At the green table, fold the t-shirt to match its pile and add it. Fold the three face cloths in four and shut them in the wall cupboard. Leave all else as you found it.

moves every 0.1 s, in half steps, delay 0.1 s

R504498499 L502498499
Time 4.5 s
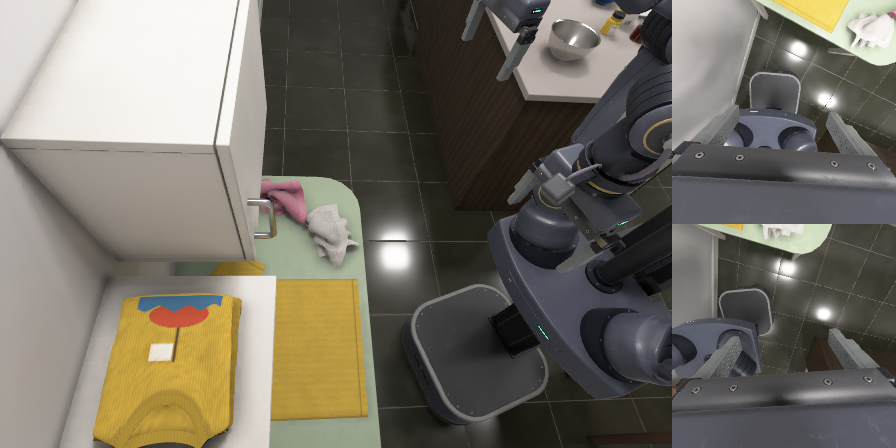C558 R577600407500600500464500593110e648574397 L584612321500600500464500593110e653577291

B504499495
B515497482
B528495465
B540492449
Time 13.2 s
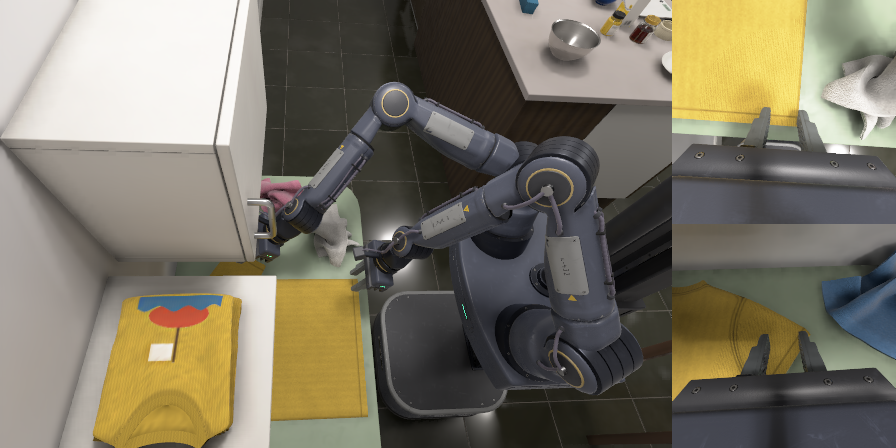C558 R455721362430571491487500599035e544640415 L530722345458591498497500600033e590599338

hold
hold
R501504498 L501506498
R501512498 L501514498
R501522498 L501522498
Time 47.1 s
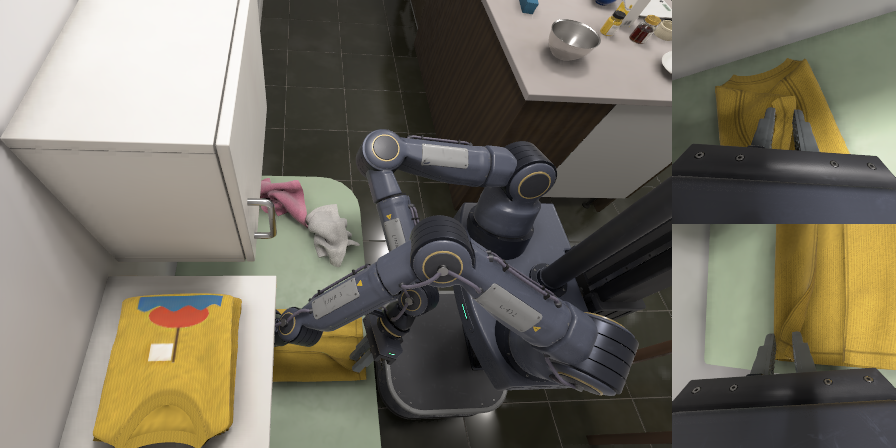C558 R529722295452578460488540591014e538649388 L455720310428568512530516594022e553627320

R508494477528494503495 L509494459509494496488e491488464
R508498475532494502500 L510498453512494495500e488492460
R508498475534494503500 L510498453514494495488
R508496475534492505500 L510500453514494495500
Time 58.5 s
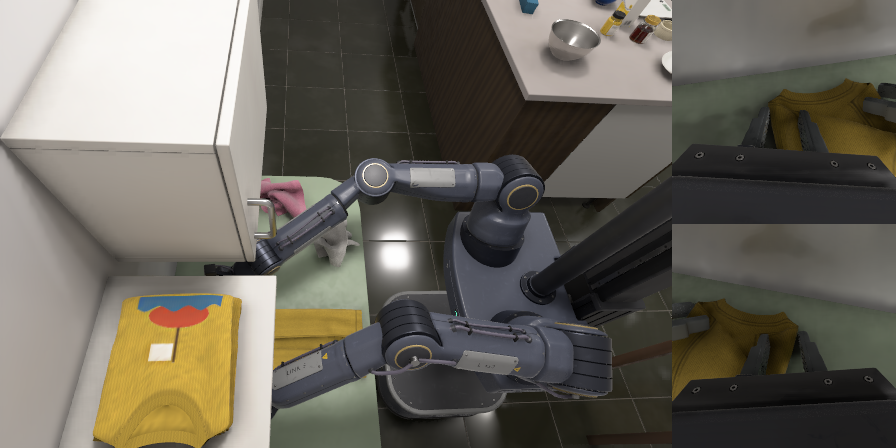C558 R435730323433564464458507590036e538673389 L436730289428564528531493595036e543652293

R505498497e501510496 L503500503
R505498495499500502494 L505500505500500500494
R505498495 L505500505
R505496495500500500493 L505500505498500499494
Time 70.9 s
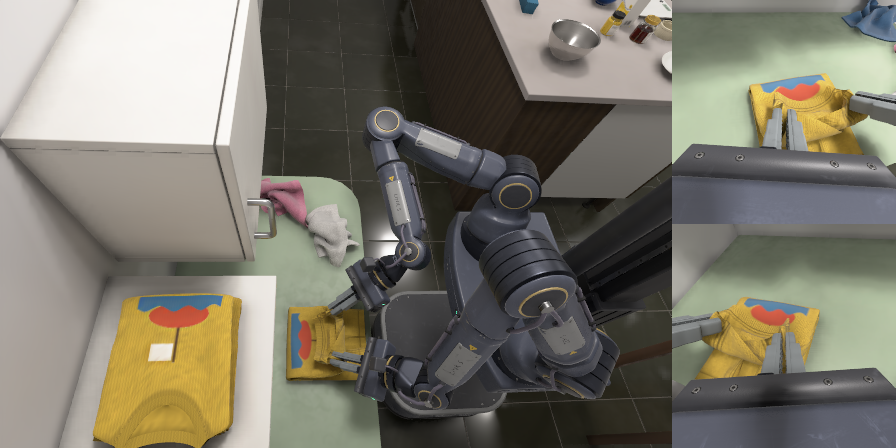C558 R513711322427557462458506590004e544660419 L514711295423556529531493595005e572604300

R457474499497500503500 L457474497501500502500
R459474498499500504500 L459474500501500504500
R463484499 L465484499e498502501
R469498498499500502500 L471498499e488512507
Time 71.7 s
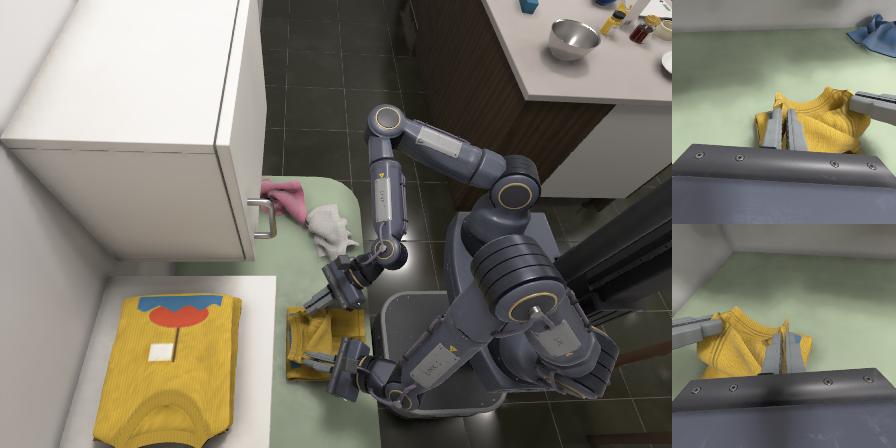C558 R502713322426555461458506590004e544662420 L502714295421555529531494595005e567609301

R537538501501500498500 L537536501
R535536501 L536536503501500498500e476530514
R525526500 L525526500
R515516500 L516516500
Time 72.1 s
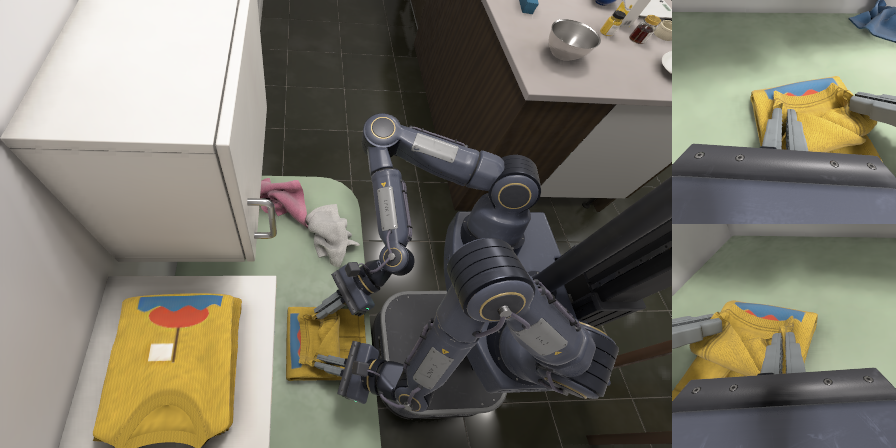C558 R508721322426555462458507590004e543668420 L509721295422555529531493595005e562615303

R508506500
hold
hold
hold
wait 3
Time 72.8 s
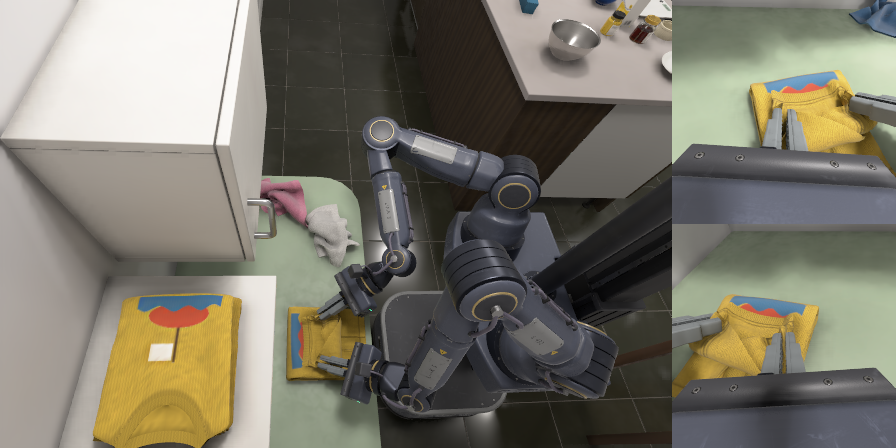C558 R509722322426555462458507590004e543669420 L510722295422555529531493595005e561615303

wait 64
R494488498 L494490500
R484476498 L484478500
R473464499499500502500 L473462499499500502500
R467454500499500504500 L468452498501500504500
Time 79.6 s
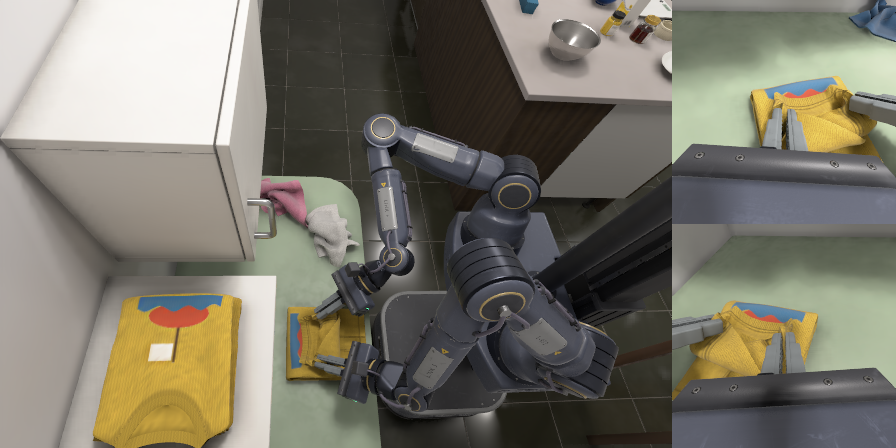C558 R505717322426555462458507590004e543666420 L506717295422555529531494595005e564611302

R465450499 L466452497
R464450497499500504500 L461452498501500504500e525474492
R459456498497500505500 L459456500501498504500e518484496
R453460498496500507500 L455460499502498507500e510490494
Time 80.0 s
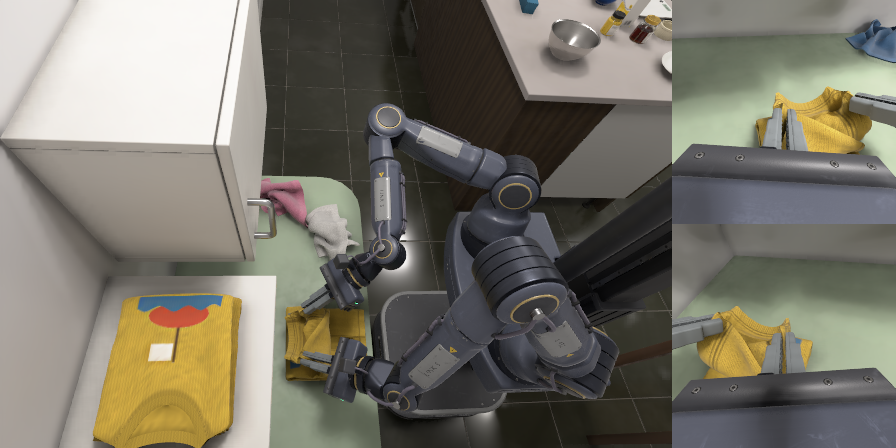C558 R497707321424552461458507590004e544659421 L498708295420552529530494595005e570606299

R451464500496500507500 L453462498502500509500e504496493
R453464498498500508500 L452464496502500507500e500498492
R451462498498502508500 L451462498502500507500
R451466498497500505500 L451464498502500507500
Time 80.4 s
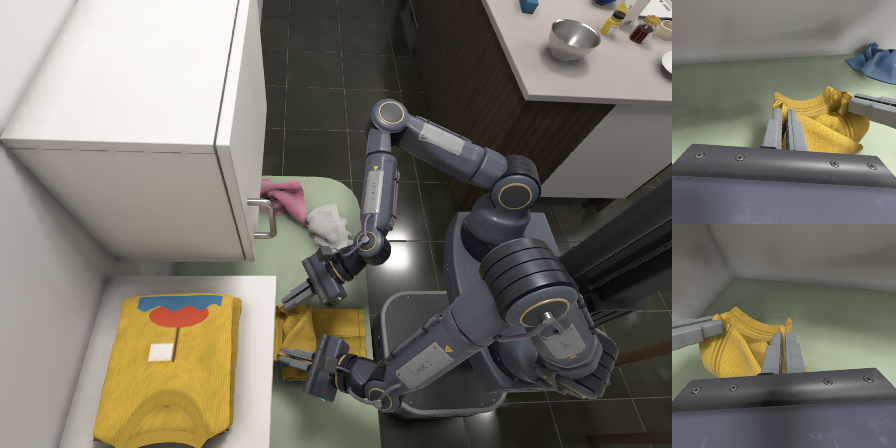C558 R485699321421547460458506591004e544656420 L486700294417548530531493595005e570605298

R449474497497500505500 L449474499502500507500
R445480498496500507500 L445482498502498509500
R443488497498500508500e493518488 L443490497502498507500e474526504
R449494499498500506500 L449492499502500507500e474526504
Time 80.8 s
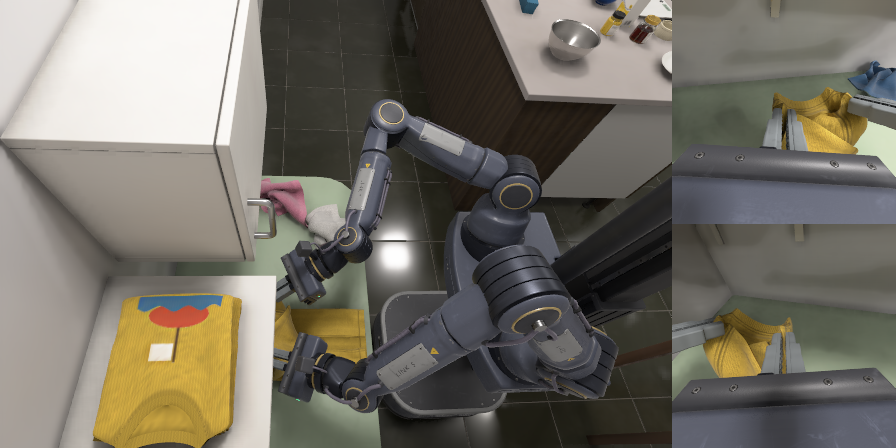C558 R473695321419543459457506590004e544656418 L474696294415543530530493595005e567608297

R475496500
R506498502 L506498500
R537500501 L539500502
R555506502 L555504502501500498500
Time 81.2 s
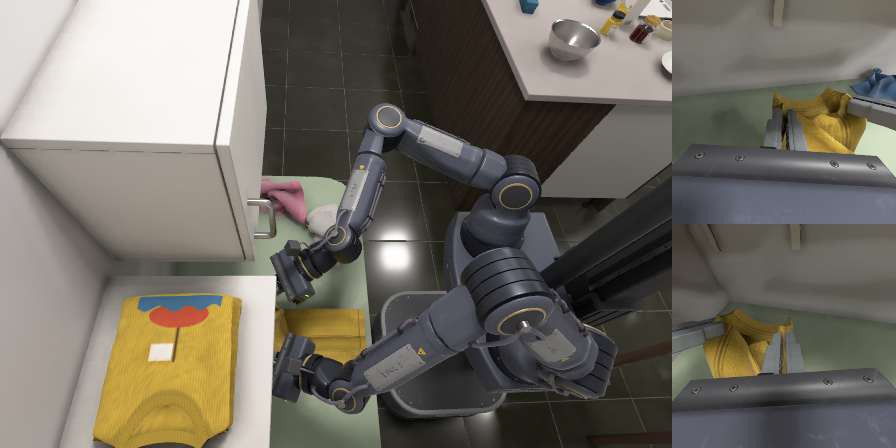C558 R473696321419542459457507590004e544658418 L474696294414541531531493595005e567608297

R557514503501500498500 L557514503499500498500
R555524502501500496500 L555526502499500498500e503500511
R553530503501500496500 L551530501499500496500e499504512
R553532502503500497500 L551532501499500496500e496504509
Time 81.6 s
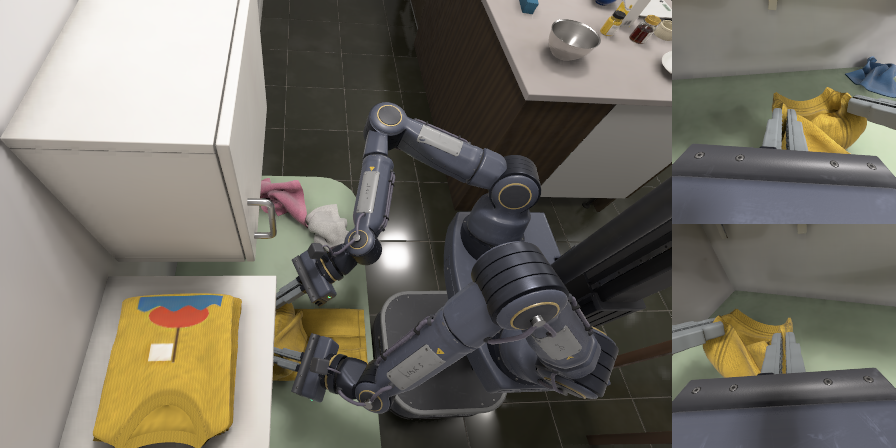C558 R485700321420544459457507590004e544660421 L486701294415544530530493595005e568607298

R553532502503500497500 L553532503499500496500e494506509
R551532501501500496500 L553534503499502496500e492510508
R549536502501500496500 L551536503499502496500
R547538502503500497500 L547536502499500498500
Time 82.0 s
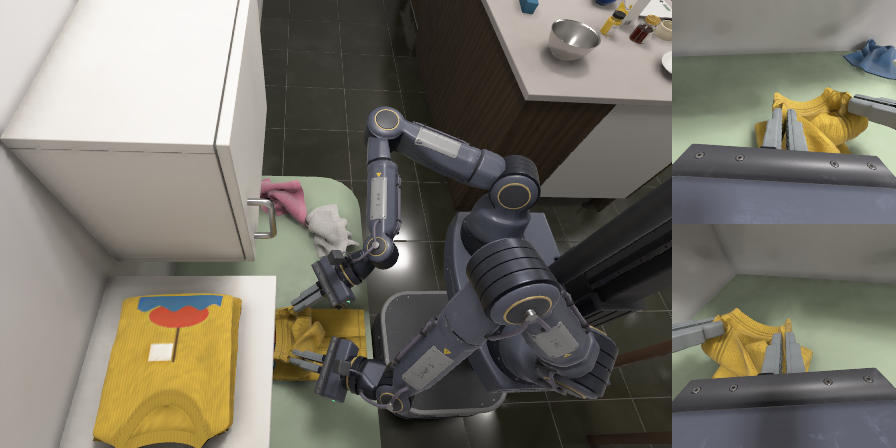C558 R496708322421546459458507590004e544665422 L497708295417546530531493595005e567609300

R547540502503500497500 L547540502499500498500
R545540501501500496500 L545540501499500496500
R541538500 L541540500
R542538498501500498500e490468475 L539536502499500498500e475532510
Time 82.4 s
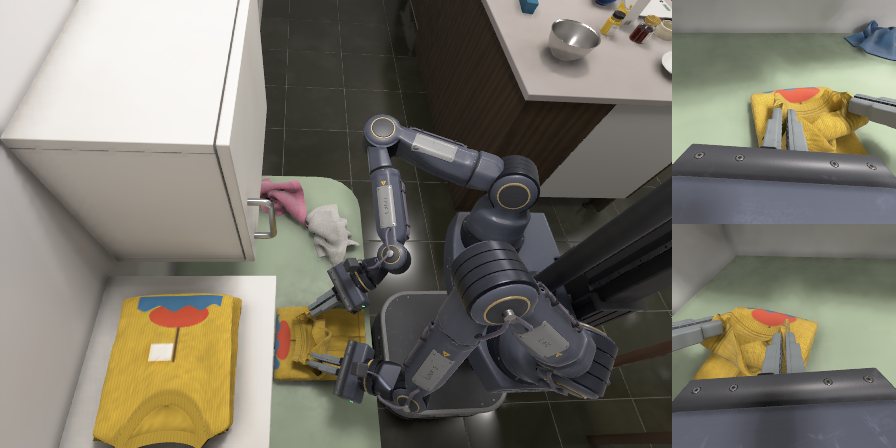C558 R505717322422548460458507590004e544671421 L506717295418548530530493595005e562614301

R533530498503500497500e485398448 L533530500e479528511
R520514501e491380440 L523518500
Re499426463 L511508499
R503500503
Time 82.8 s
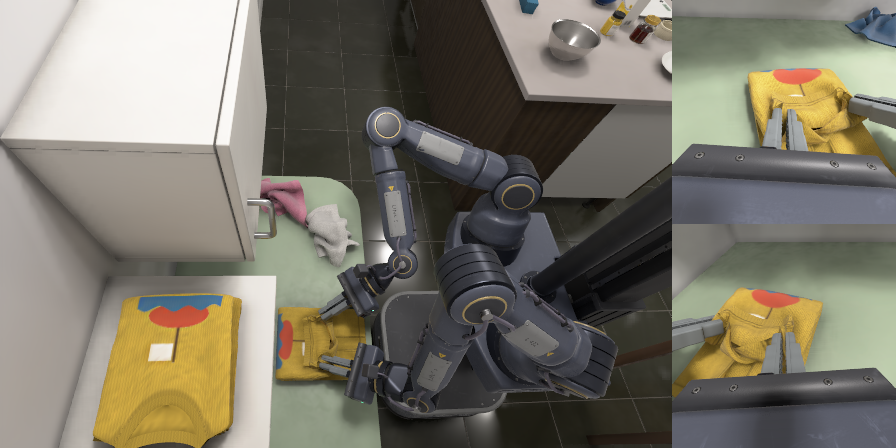C558 R510721322423550460458506590004e542652411 L511722295418549529530494595005e559619303

hold
hold
R502498501500500500520 L502498501500500500519
R502496501 L502498499
R503494503 L503496497
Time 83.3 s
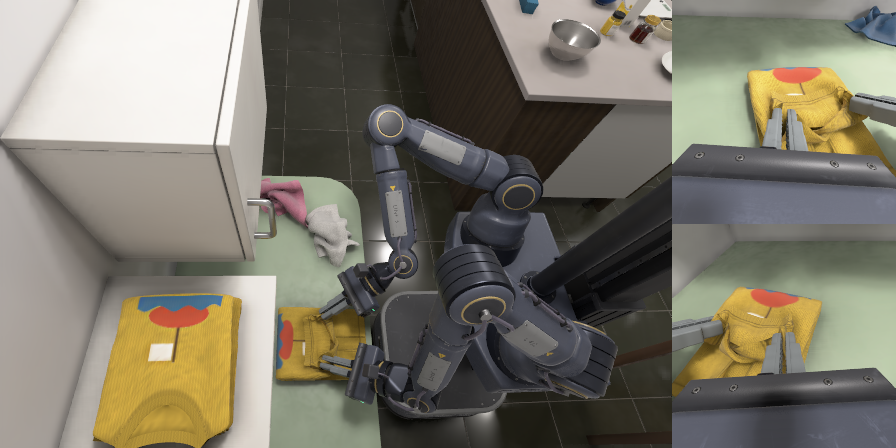C558 R510721322423550461458506590004e542651411 L511722295418549529530494595005e559618302

R503494505 L505494495
R507490506501502496500 L507488496499500496500
R509482506500504492500 L510482494500498492500
R514472508501504490500 L516474494501498488500
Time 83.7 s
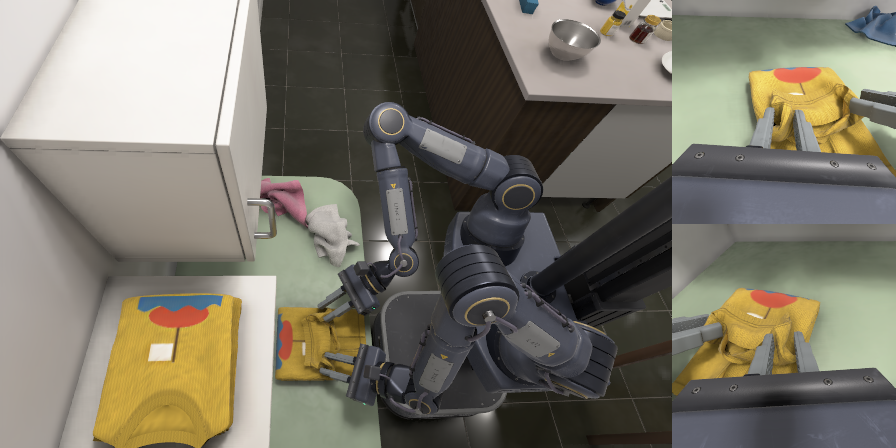C558 R511720323424552461459507591024e543648412 L512720294419551529530493595024e562614301

R516470508502506486500 L517470492502498486497
R507472506503508480500 L508472494501496480500
R495478505502508476495 L497480497500494475495
R485484502501508473500 L485484500501494471500e546458481
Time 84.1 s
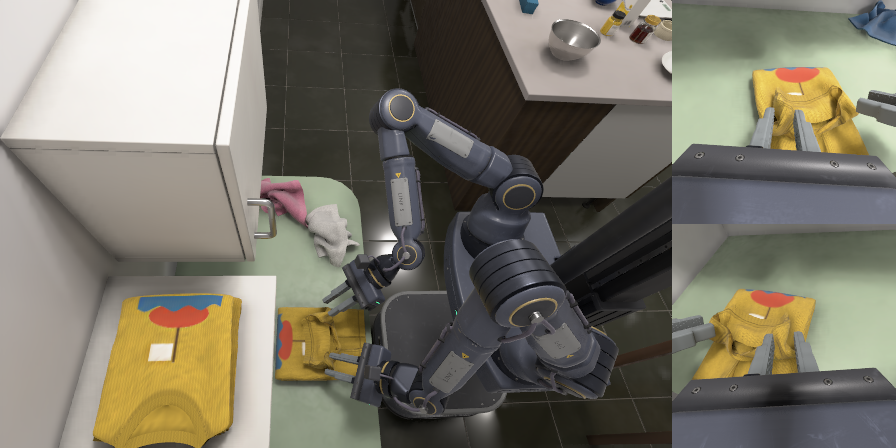C558 R512714325429562466465511593024e547638413 L514715293426561528526488596019e572603297

R481486501501508471492 L481486501502494469497
R479486501502508469500 L482486499502494469500
R479486501502508469500 L482486497502494469497
R484488500501508473497 L482486497500494475500e514490462
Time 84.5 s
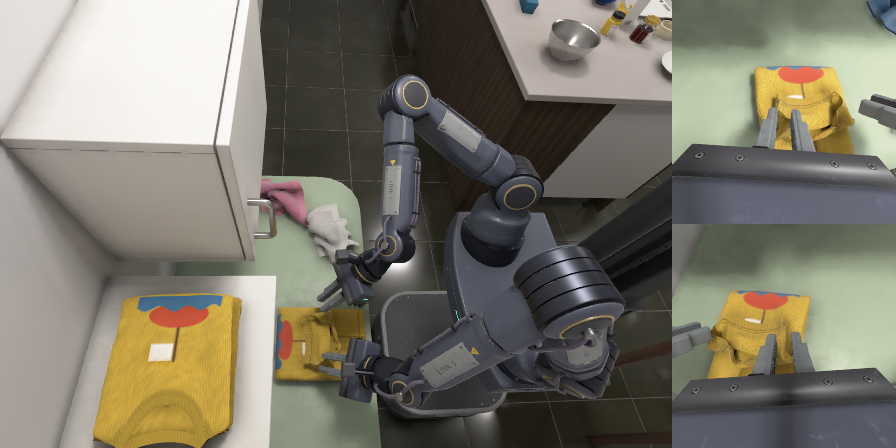C558 R508711325442576471474517595016e550631412 L510712293441576526519482597013e580597287

R488490499502508478500 L482488497499494479500e502498509
R485492500502508478496 L483492502499494479496
R475500500500508475500 L477502500502492476500
R466510497497510472500 L468510502504490470500
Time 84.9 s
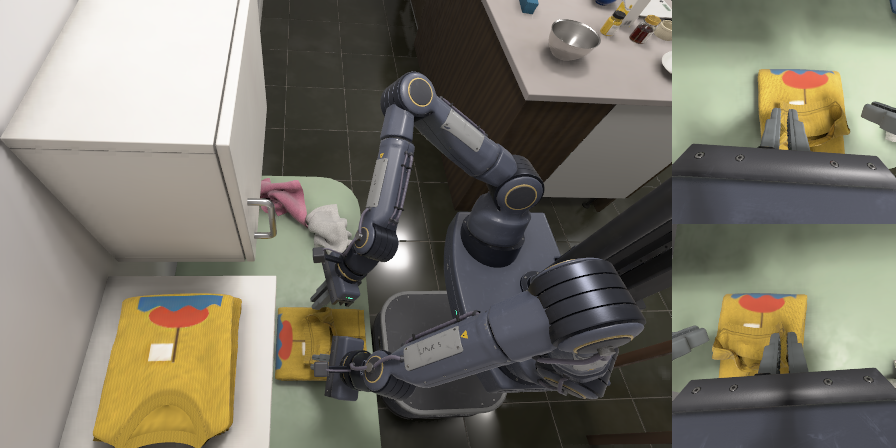C558 R504709325456586474483520596008e549631410 L505710293453585523511479597008e578599294

R460520496497510470500 L460518502506488470500
R460520494497510472491 L458520502505490472492
R472514495496508482500 L471516499503492480500
R485508496499504489500 L485508500503494488500
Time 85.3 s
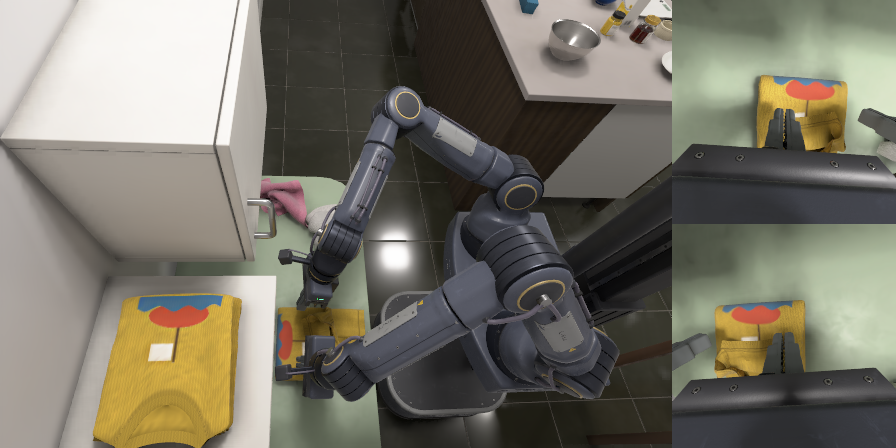C558 R495713324472593474495525597000e544640407 L496713293470593523499475597000e568609305

R496502499499502496500
L500500500
L502498501500500500500
L502498501
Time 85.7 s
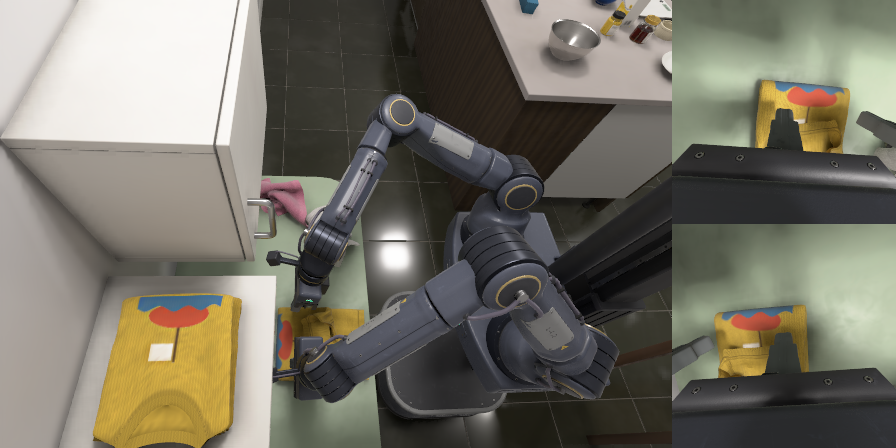C558 R494714324475593474497526597000e544641406 L495714293473593524496474597000e567610306

hold
R501500498 L500500500
R497506495498500499500 L498508501502500501500
R494516492496500499500 L495516505504500499500
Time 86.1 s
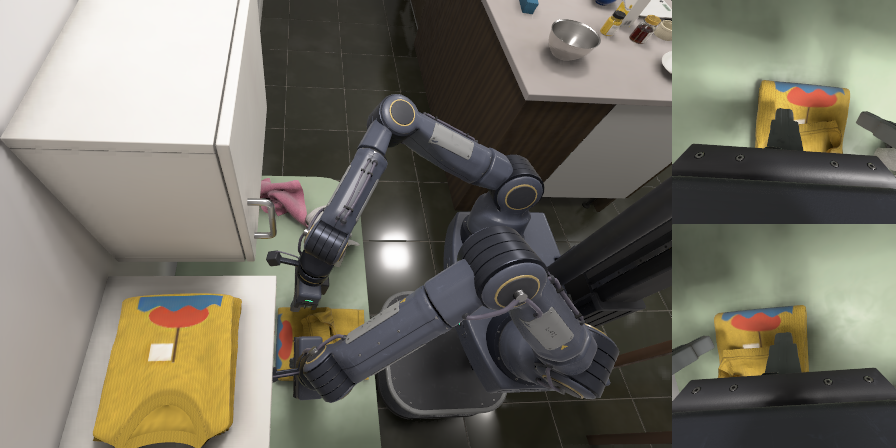C558 R493714323475593474497526596000e544642406 L495715293473593524496474596000e566611305

R491526487494500498500 L490526506507500498500
R489530485495498497500 L488532505507502498500
R495534488495498495500 L493534502505502497500
R503530495497498495500 L504530501503502495500
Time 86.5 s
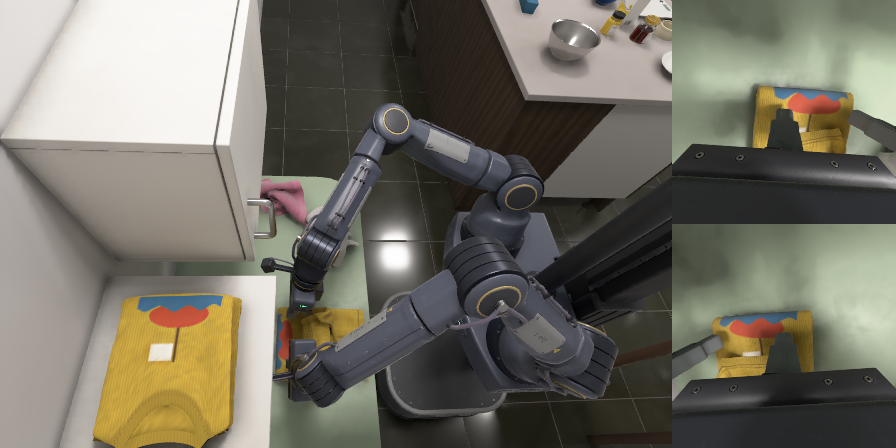C558 R491721320478593470497530595000e542647404 L492722294475593528496470595000e561616303

R515522500500498494500 L516522502502502492500
R525514500500498492500 L525512500500502492500
R534506503501496490500 L535506501501504490500
R541498502501496490500e501508513 L541500502501504490500
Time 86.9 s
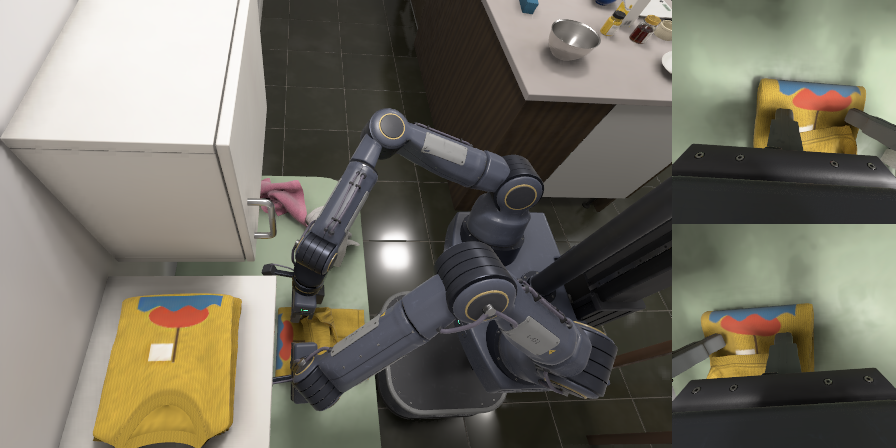C558 R496725320485594469497530595000e541649405 L497725294482594530497469595000e560618303

R545496503501496490500e501506513 L545498501501504490500
R547500504501498490500 L545496501501504490500
R547498504500498492500 L546498499500502492500
R546498506500498494500 L546498499500502494500e512484495
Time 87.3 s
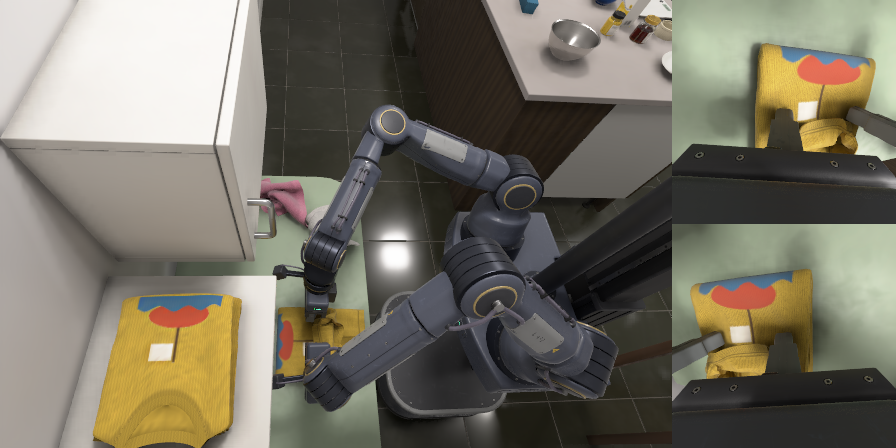C558 R505725321492595469497530595000e542649408 L506725295489595530497469595000e562615304

R546498506500498494500 L548498498500502494500
R547498504500498494500 L548498498500502494500
R547498504502498494500 L546498498
R546498506501498496500 L546498498501502496500
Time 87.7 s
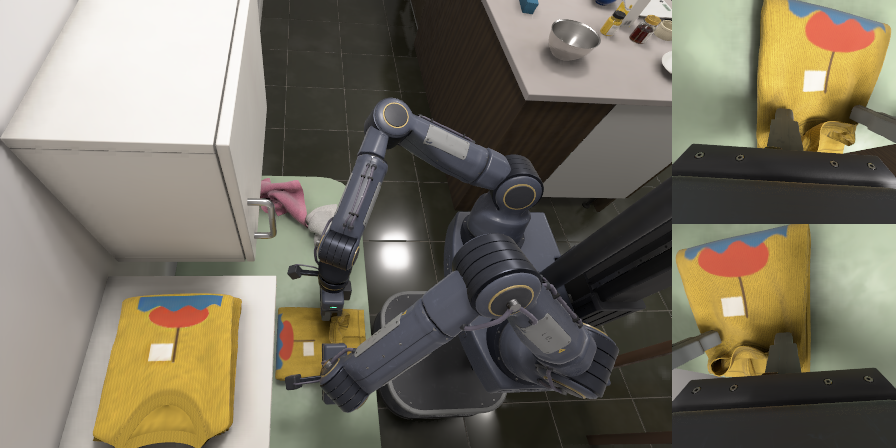C558 R515725322496595469497530595000e543646410 L516725294493595530496470595000e565611303

R546498506e506494516 L548500498
R548500506 L550500499
R550500507 L550500499
R550500505 L548500498
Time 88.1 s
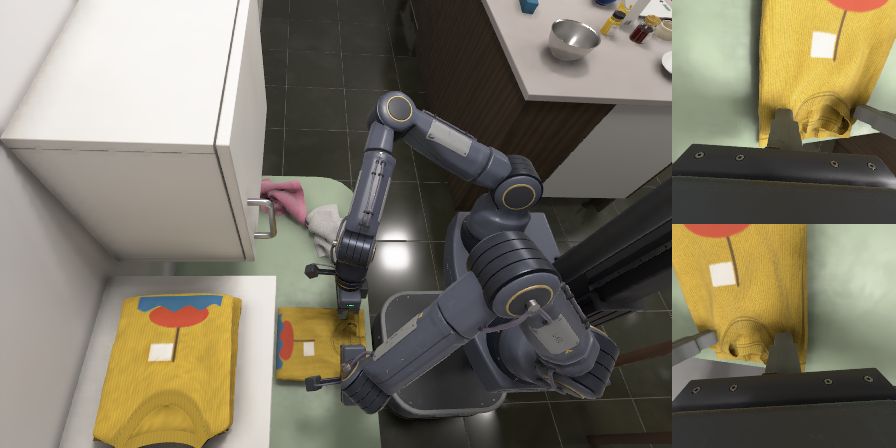C558 R525725323497595469497530595000e545643413 L527725294495595531497469595000e569607302

R550500505 L548500498
R548500504e506490508 L548500498
R546500506 L548498498
R535492507501500502500 L538492497498500501500
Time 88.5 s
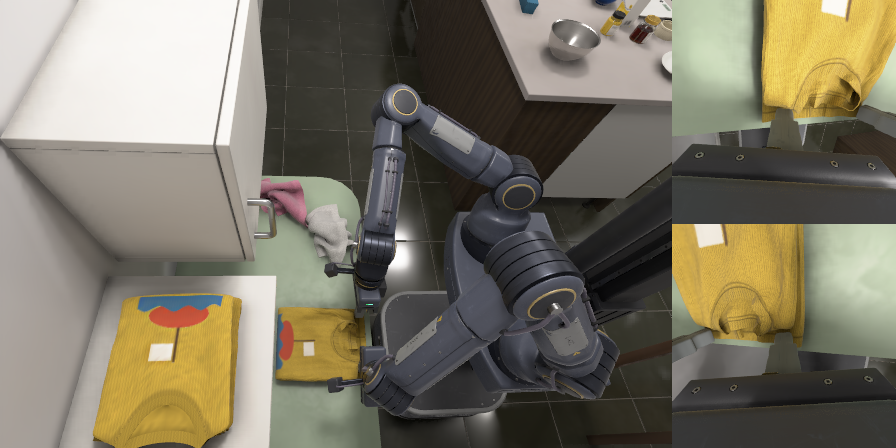C558 R535725324497595469497530595000e547640414 L537726293495595531497469595000e573603300

R501470511504500509500 L508472494493500511500
R465452514508498519500 L478452490491502518500
R450442516509498521500 L466442489491502520500
R446438517509498523500e518464501 L461440490488502522500
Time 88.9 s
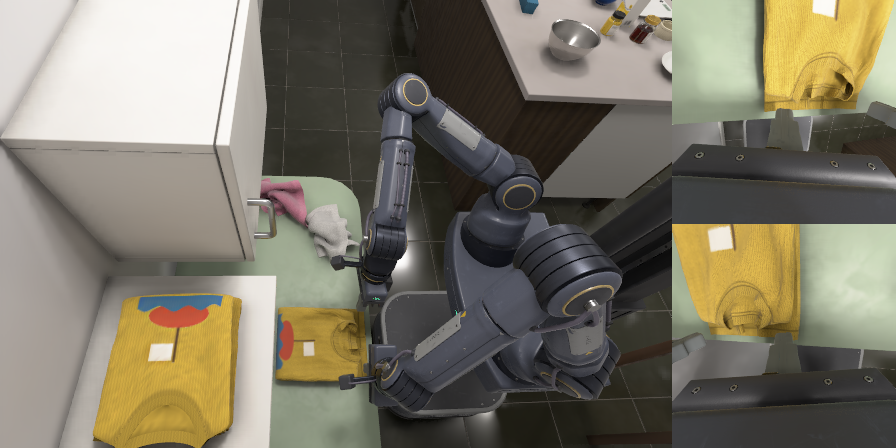C558 R531716327487596474493525596000e550631414 L534717291484595525501474597000e582597300

R446440517509498523500e516470500 L463440490488502522500
R453446515509500521500e517470498 L467444491491500520500
R466458510506500516500 L475458492492500514500
R482474506504500509500 L486476496496500509500
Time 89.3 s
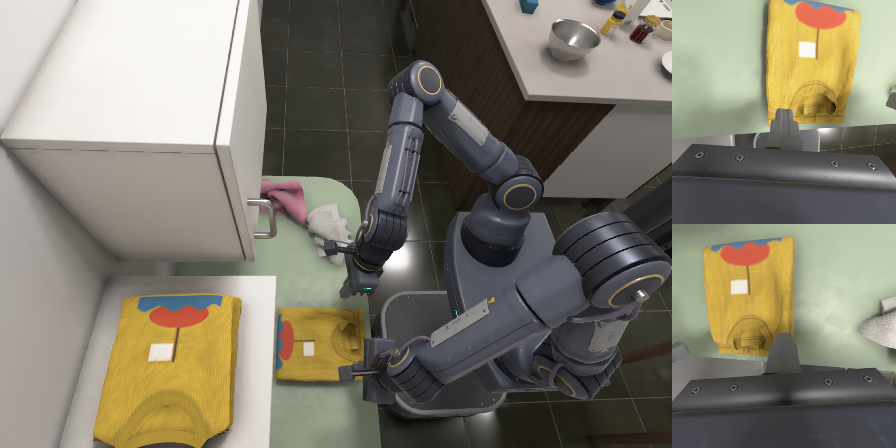C558 R521705330473594479489518598000e554625415 L527706289471594518504482598000e591592301

R491490504 L494490498
hold
R502500501
hold
R503498503502498501510 L498498501499500502510e497500495
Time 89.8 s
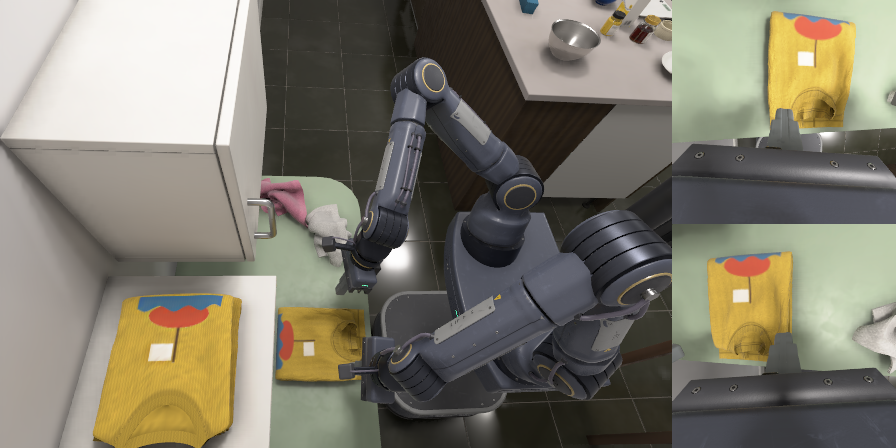C558 R519704331471594480489517598000e555624415 L526704289469594518505483598000e592592301

R506494516501498502508 L484498500498494508508e495500495
R508490531503500505515 L467498500497490512513e492504500
R510484550505500505500 L456496501496486515500e488506505
R511482563507498506513 L452494500495484517514
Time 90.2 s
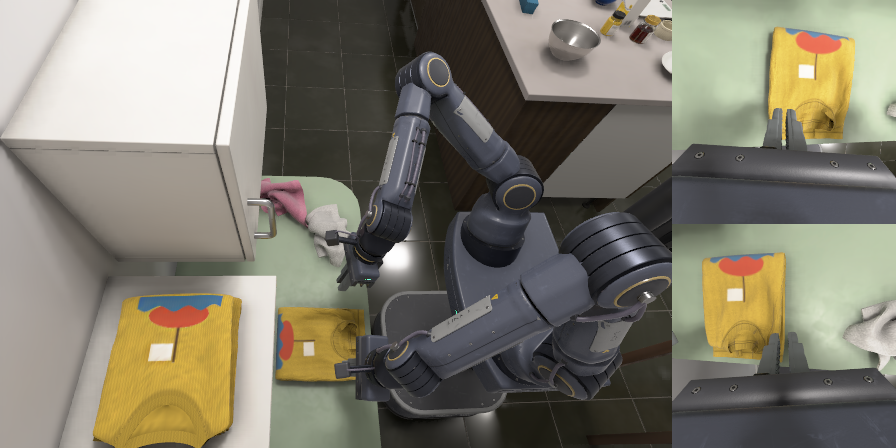C558 R520702337469593482487515598010e559621419 L520704289461591514499485599010e591592301

R513480569506496508500 L451492498497482518500
R513482568506496508524e550476546 L451490498497482518507
R513482568507498506500e550478544 L449490497497480520500
R513480568507498506508e556476539 L450490495497476520506
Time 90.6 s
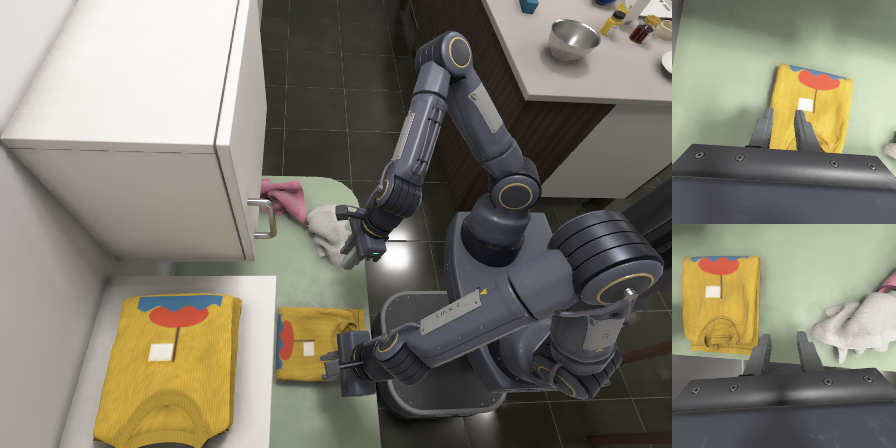C558 R523698353464592486484509598032e570615429 L508703289448585505487486598026e588594302

R513480568507498506500e561474537 L453488492497474520500
R513482569506498508505e566474534 L456488493497474520506
R513484568504498507500 L461488490497472518500
R514484566502498507504 L466488487498470516506
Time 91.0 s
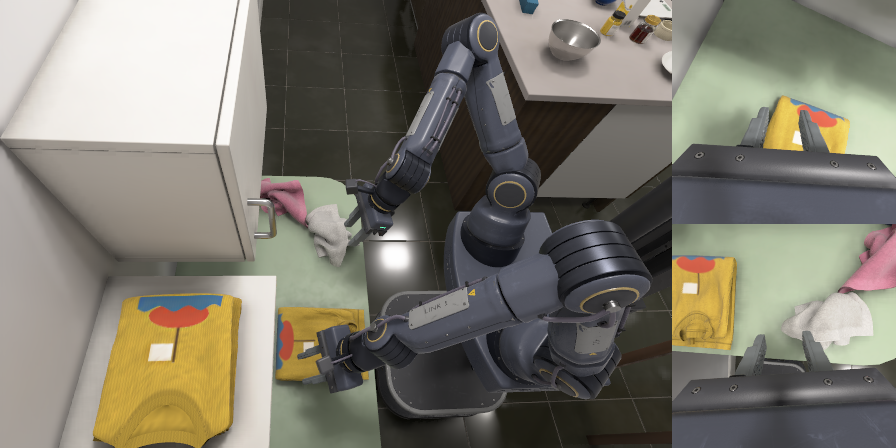C558 R526694368460591489482504598045e585609436 L498701287437577491469486594038e585595298

R513484568502498507500 L472488487498468516500
R513484569502498507505e579476514 L477490486498466514507
R514486566502498507500e574480509 L485494486499466512500
R513486568502498507505 L491496487499464512500
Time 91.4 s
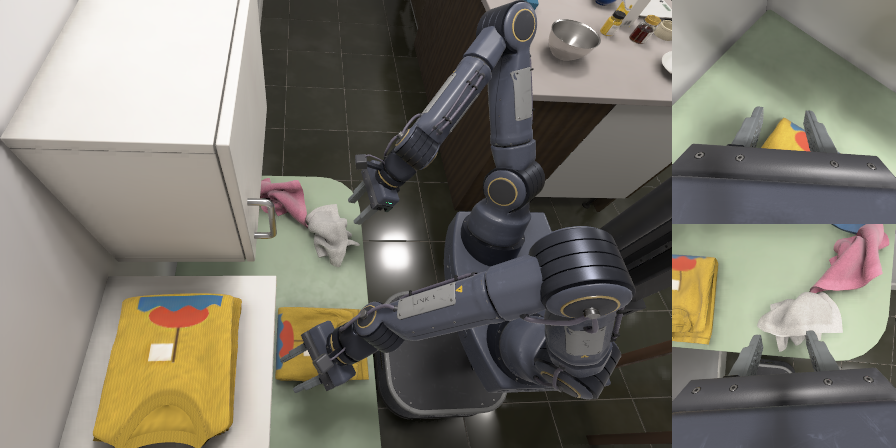C558 R528691383455589489480502598054e603603439 L493699284434570473448483584050e581597300

R513486568502498507500 L502498486498464508500
R512486565503500505500 L508500486498464506500
R511490546501500504500 L516504486499464504500
R507492529 L522508487499464502500
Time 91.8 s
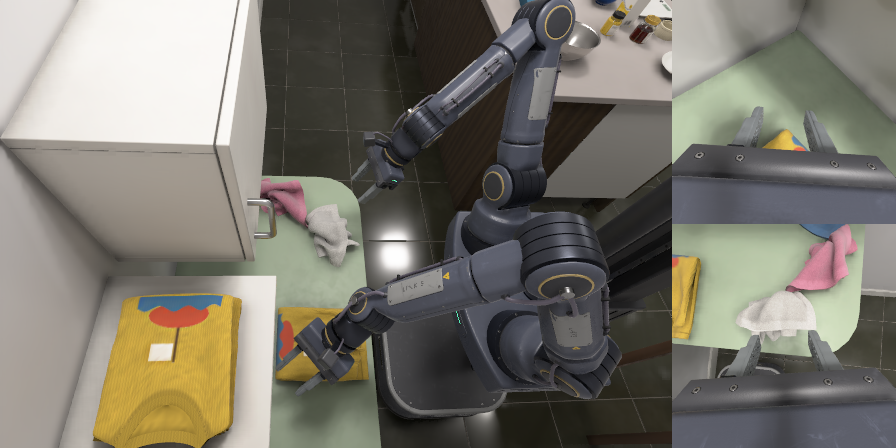C558 R530688396451587490479500598059e617599437 L494699281441567455428480566050e579600306

L528508489500464500500
L533508492499464498500
L538508496499466496500
R502498501 L542508498500468494500
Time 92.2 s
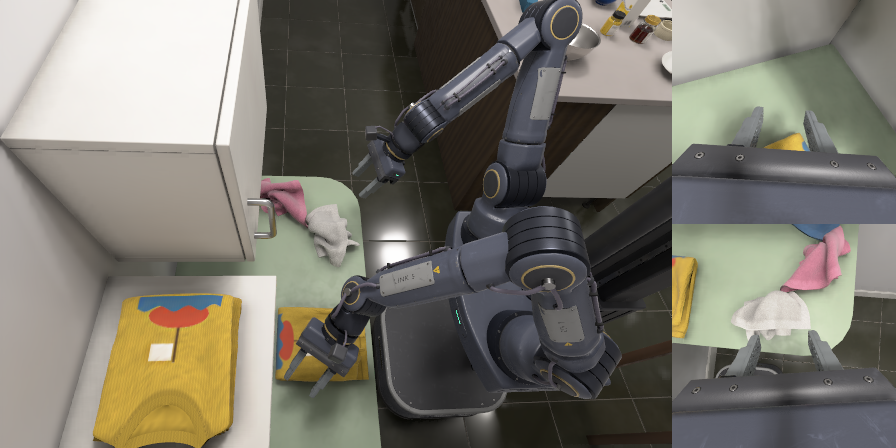C558 R531688397451587490479500598059e618599438 L500702280456567441413482545050e577602309

L546508499498468491500
L549508502498470491500
L548506506499474489500
L546504508499476489500
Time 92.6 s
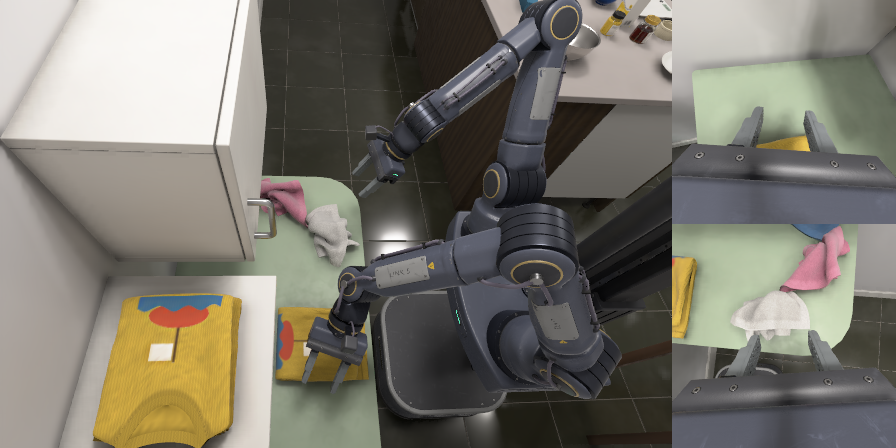C558 R531688397451587490479500598059e618599438 L510703281475569432404489525050e576604311

L546504508499476489500
L543500509499480489500
L539498510499482489500
L533500509499484489500
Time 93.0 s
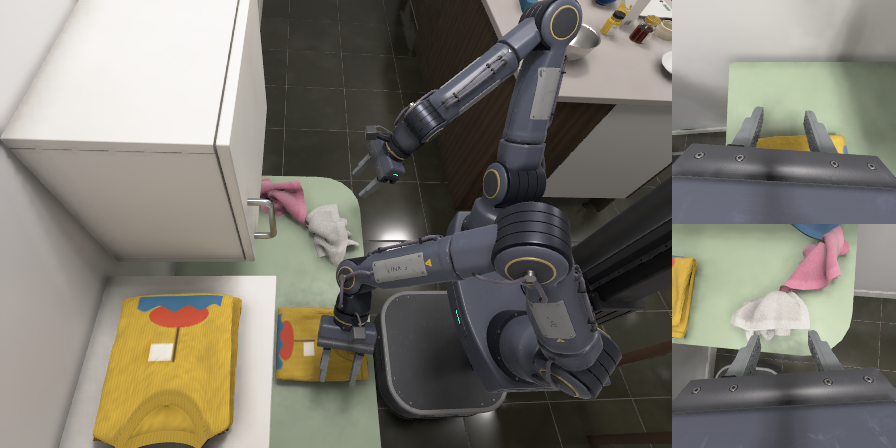C558 R531688397451587490479500598059e618599438 L519704283491569428400497509050e575605312

L520500503
hold
hold
hold
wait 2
